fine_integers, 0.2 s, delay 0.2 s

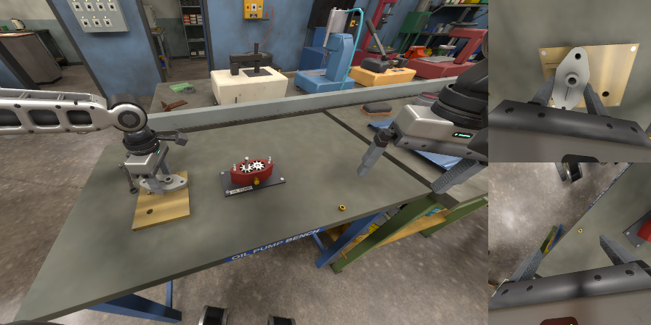R 350 -250 170, 0 0 -100, 20 98 0, 110. L 395 274 35, 0 0 -100, -99 -13 0, 55. Base. Head 7 43. Camera 122 9 392, 72 8 -69, 11 -99 0
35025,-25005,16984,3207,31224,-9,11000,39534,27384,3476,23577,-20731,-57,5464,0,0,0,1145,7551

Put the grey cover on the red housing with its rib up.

35018,-25001,16641,3208,31223,-10,11000,39529,27391,4073,23550,-20760,-45,4461,10,7,2,1138,7549
